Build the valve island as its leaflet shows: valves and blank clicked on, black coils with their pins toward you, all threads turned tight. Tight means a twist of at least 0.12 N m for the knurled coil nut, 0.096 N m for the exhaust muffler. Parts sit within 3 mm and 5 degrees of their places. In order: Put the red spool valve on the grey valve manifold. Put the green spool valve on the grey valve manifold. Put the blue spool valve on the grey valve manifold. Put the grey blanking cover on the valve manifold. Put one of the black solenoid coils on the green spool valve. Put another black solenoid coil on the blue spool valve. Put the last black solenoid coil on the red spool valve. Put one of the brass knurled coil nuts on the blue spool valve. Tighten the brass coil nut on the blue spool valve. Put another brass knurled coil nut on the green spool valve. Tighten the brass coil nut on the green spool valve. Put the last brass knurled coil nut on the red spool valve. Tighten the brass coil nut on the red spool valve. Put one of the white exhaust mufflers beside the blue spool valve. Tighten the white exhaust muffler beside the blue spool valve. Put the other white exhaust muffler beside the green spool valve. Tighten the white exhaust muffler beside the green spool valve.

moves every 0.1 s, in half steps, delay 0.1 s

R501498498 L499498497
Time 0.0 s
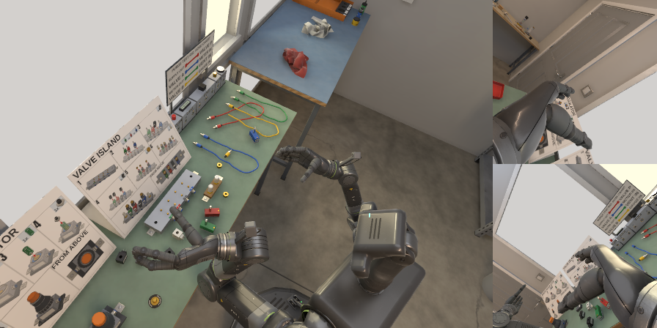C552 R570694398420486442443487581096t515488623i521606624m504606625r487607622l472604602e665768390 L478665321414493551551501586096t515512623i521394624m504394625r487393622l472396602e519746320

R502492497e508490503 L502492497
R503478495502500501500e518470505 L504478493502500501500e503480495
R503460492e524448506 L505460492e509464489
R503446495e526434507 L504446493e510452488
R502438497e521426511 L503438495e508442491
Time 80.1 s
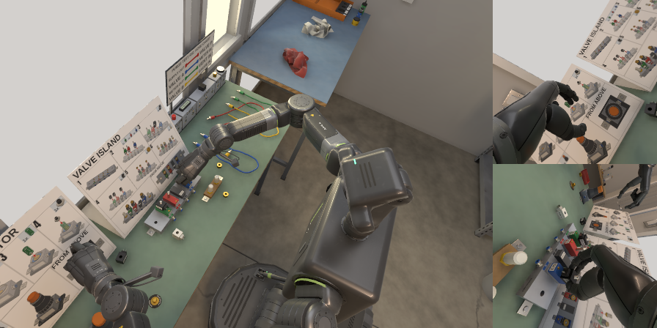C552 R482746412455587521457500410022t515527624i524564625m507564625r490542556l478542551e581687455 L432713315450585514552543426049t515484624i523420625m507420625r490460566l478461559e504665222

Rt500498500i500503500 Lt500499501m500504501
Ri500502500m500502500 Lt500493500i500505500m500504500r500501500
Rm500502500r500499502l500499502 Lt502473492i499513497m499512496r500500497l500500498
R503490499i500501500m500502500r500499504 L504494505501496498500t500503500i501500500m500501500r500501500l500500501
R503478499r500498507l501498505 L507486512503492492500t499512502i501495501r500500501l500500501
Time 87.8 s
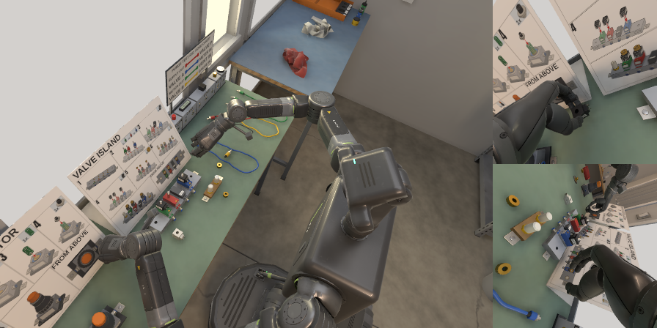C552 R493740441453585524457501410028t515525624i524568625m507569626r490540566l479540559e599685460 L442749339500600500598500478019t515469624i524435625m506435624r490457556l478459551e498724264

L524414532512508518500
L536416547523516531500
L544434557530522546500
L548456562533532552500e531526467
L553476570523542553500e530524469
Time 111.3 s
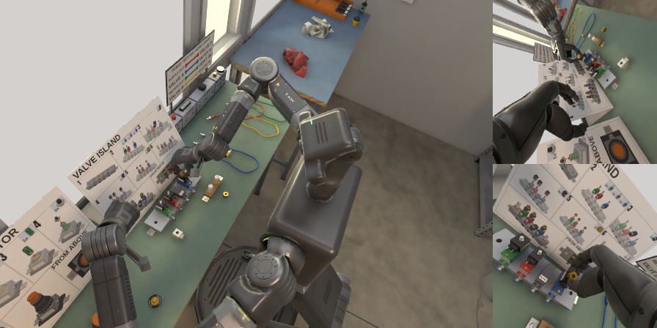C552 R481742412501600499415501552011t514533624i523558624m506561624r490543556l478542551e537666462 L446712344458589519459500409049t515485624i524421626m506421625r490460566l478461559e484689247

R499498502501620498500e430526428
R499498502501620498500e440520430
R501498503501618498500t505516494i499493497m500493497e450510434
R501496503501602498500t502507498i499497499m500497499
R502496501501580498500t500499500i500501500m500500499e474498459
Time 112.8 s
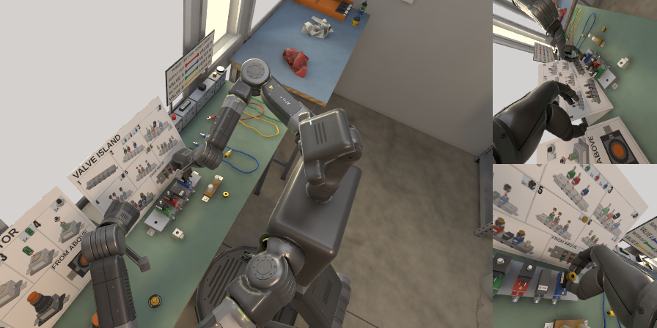C552 R481741412501600500415501552020t514529624i523563624m506565625r490541559l478540552e540659464 L446713344458589519459500409049t515485624i524421626m506421625r490460566l478461559e484689247

R503498502499386502500r500500505l500499503
R503498502498392499500l500500502
R501498503497412501500r500500502l500500502e531456508
R498496503497438501500r500500502
R499496502497458501500l500500502
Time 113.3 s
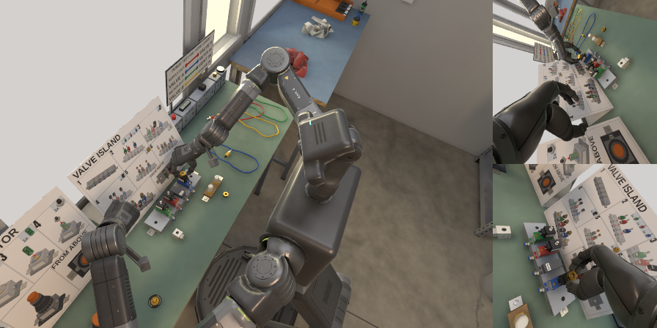C552 R482741412501600501407501462022t515528624i523565625m506566625r490540565l478540558e551651469 L446712344458589519459500409049t515485624i524421626m506421625r490460566l478461559e484689247

R502498501498464499500e489460476
R501498503500466500500e493478486
R498498503501466503500
R499498502499462502500
R502498501500452500500
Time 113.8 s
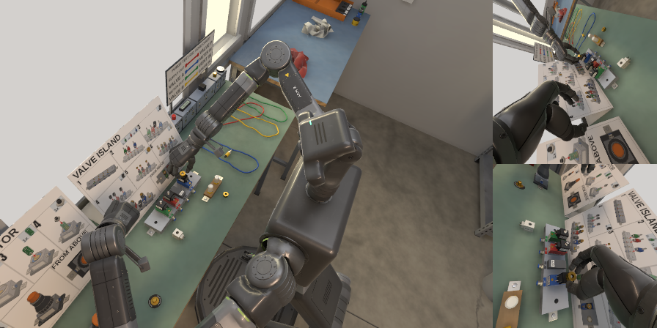C552 R481741412500600501423501436022t515528624i523565625m506566625r490540566l478540559e550650468 L446712344458589519459500409049t515485624i524421626m506421625r490460566l478461559e484689247

R505498503500440500500
R503498502500434500500
R502498501500424500500
R501498498500406500500
R501498498498390499500e438550463
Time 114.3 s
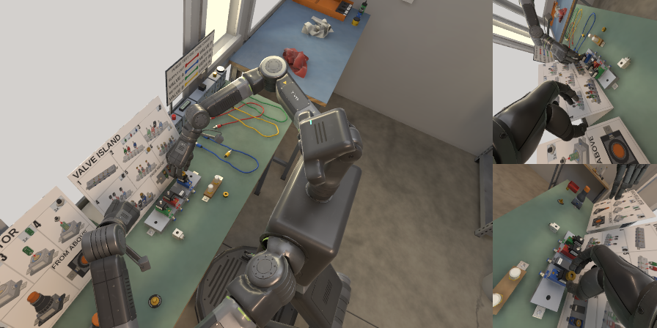C552 R481741413501600501466501406022t515528624i523565625m506566625r490540566l478540559e549671472 L446712345458589519459500409049t515485624i524421626m506421625r490460566l478461559e484689247

R500498500498384499500
R500498500499382502500e419516433
R503500499500380500500
R503498499502380501500e422502418
R503500499503382499500
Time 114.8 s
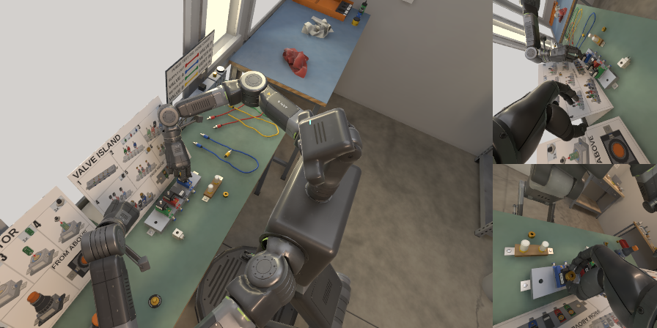C552 R481741413500600499561499421022t515528624i523565625m506566625r490540566l478540559e530676456 L446712344458589519459500409049t515485624i524421626m506421625r490460566l478461559e484689247

R502498501503382502500e442492424
R502498501503380502500
R501498503504392500500e468482446
R501502503504410500500
R501502503503436499500
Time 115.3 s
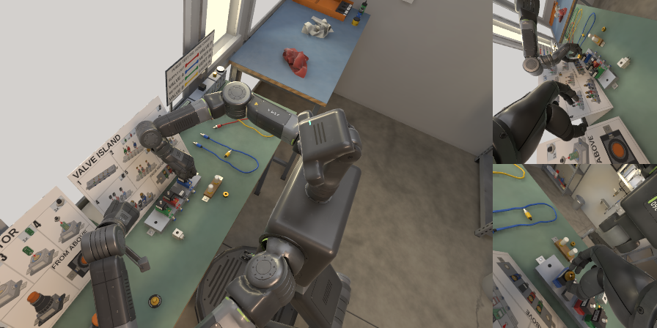C552 R481741412500600499600500505022t515528624i523565625m506566625r490540566l478540559e520674442 L446713344458589519459500409049t515485624i524421626m506421625r490460566l478461559e484689247

R503500502502468501500
R502498504
hold
hold
R503500499500508500500t500501500i500498500m500499500
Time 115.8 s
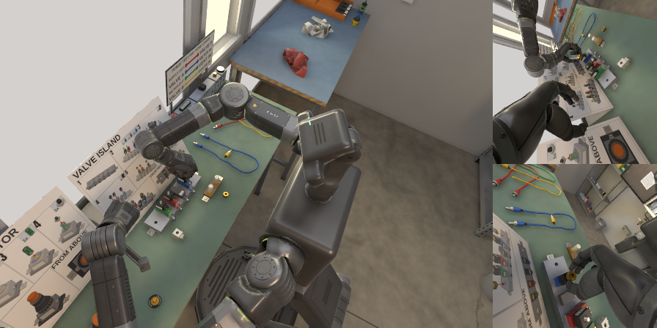C552 R481741412500600500597500526022t515528624i523565625m506566625r490540566l478540559e520674441 L446712344458589519459500409049t515485624i524421626m506421625r490460566l478461559e484689248

R503500499501516498500t500503500i500496500m500496500e499496494
R502500501501530498500i500495500
R502498501502546501500t500503500i500495500m500496500
R503500502499574502500t500503501i500500499m500499501
R503500502499598502500i500501500m500501500e526514545
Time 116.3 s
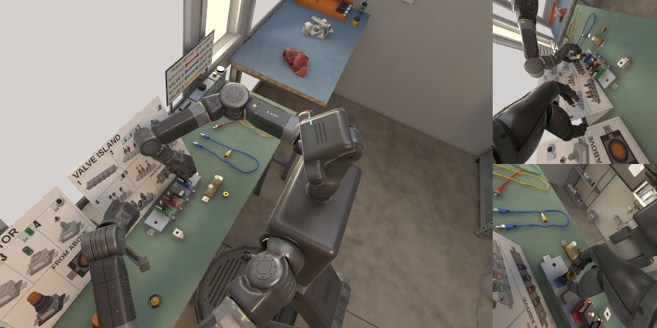C552 R481742412500600501600500500016t515531624i524561626m506562625r490540566l478540559e521675444 L446713344458589519459500409049t515485624i524421626m506421625r490460566l478461559e484689247

R503500502500612500500t500503499i499496499m500498499
R502498501500616500500t501510496i499491498m500494497r500500498l501500498e551506569
R503496502499614502500t503518493i498487496m500491496r500500497
R503496502499614502500t504519493m500491496l501500497e570496579
R503496502499616502500i498487496r500500497
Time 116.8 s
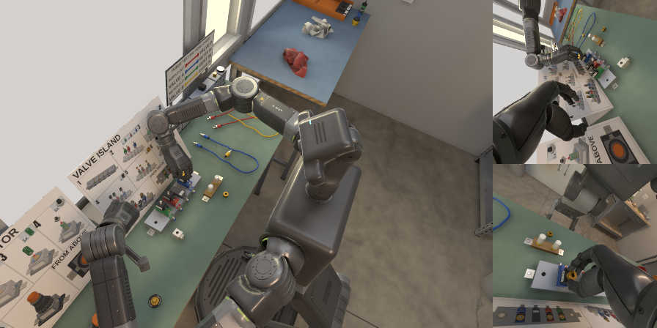C552 R481742413500600501558501418012t514533624i524561625m506560624r490540564l479540557e534677460 L446712344458589519459500409049t515485624i524421626m506421625r490460566l478461559e484689247

R503496502499616502500t504519493r500500497l500500498e583478570
R506496502499616502500l500500498
R506496502499612502500r500500497l500501498e572454547
R504496500499596502500
R504496500499578502500t505519493r500501497l500501498
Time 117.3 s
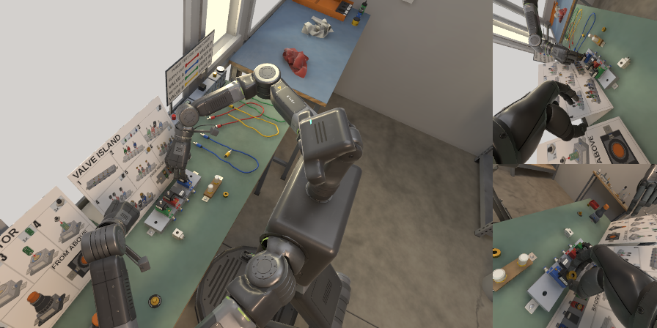C552 R481742413501600500457501410011t513533624i525560626m506560624r491540559l479540554e551668473 L446713344458589519459500409049t515485624i524421626m506421625r490460566l478461559e484689247

R504496498501568503500e512424493
R504496498501560503500e494406477
R504496498502548501500t506519493r499501498l500501498
R504496498500540500500e481428464
R506496499500536500500e491462480
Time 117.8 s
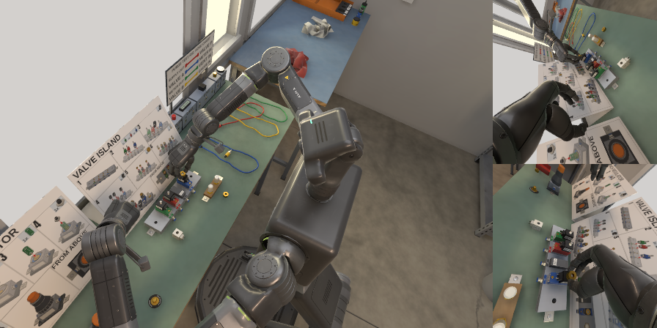C552 R481742413501600500422500438011t514533624i525560626m506559624r490541557l478541552e550649468 L446713344458589519459500409049t515485624i524421626m506421625r490460566l478461559e484689247

R507496497500534500500m499493497r500502499
R505496496502534501500e512542522
R505496496502542501500e517568533
R505498496502566501500e507582526 Le500502500
R504496498502588501500
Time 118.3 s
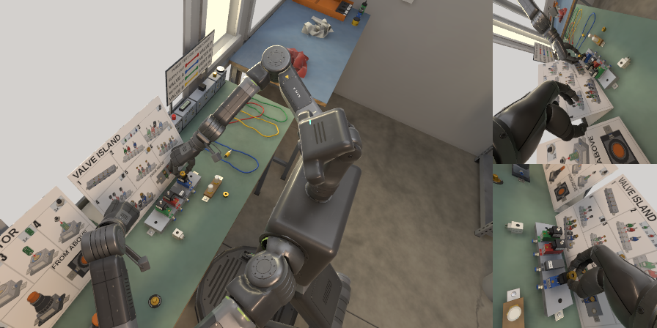C552 R481742413501600499403501475011t514533624i525560626m505559624r490543555l478542551e552659473 L446712345458589519459500409049t515485624i524421626m506421625r490460566l478461559e484689247

R502496497502604501500t507519493i497487495
R500496496502612501500e428530456
R500496496502614501500
R500496496502616501500e414514430
R500496496503616499500e415506418
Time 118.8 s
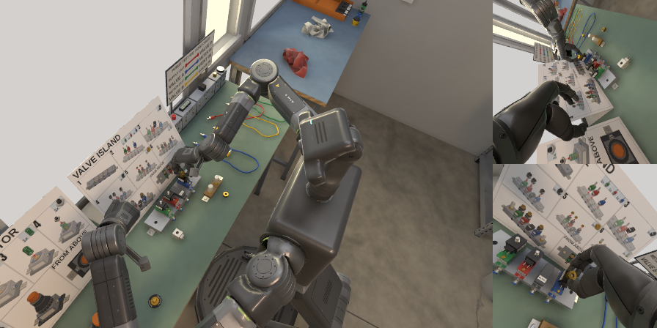C552 R482742413500600498417501556011t514533624i525560626m505558624r490543555l478542551e537668463 L446712344458589519459500409049t515485624i524421626m506421625r490460566l478461559e484689247

R498494496503616499500i496487495m501495498
R498494496503614499500e438512426
R498494499503612499500t506516495i497489496m500496499e450510434
R498494499503598499500t502506498i500495498m499498499e460506443
R498494499501574498500t499500500i501500500m499500500e474496459
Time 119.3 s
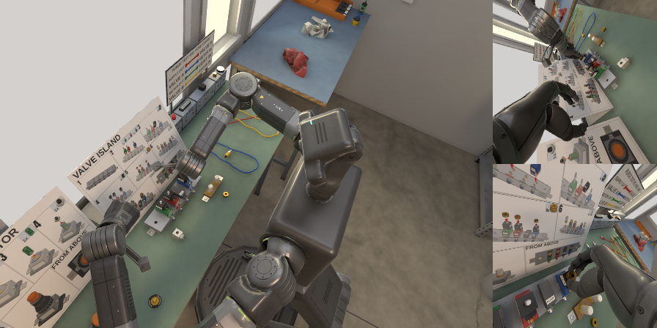C552 R482742412500600500509500600012t515533624i524561626m505559625r490543555l478542551e523671447 L446713344458589519459500409049t515485624i524421626m506421625r490460566l478461559e484689247

R498492499500530500500t500499500i501501500m500501500e488480478
R500492500500486500500t501498500i500501500m500501499e501476498
R502494501500438500500t501498500i500502500m500501499e514474519
R503494502500404500500t500497500i500503500m500501499
R504496500500386500500t500498500i500502500
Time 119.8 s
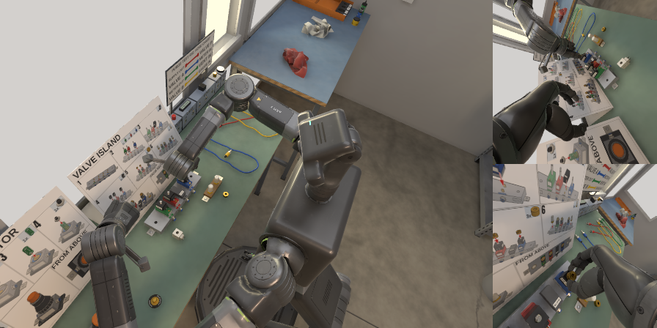C552 R481741412500600500497500600017t514530624i525563626m505562624r490543555l478542551e525665448 L446713344458589519459500409049t515485624i524421626m506421625r490460566l478461559e484690248

R504496500500382500500t500499500m500502500
R503498502500382500500
R503498502499384502500i500501500r500499501l500500501e575480572
R503498502499384502500m501500500r500498504l500498504
R503498502499384502500i499501500m501501501l500499503e579484558
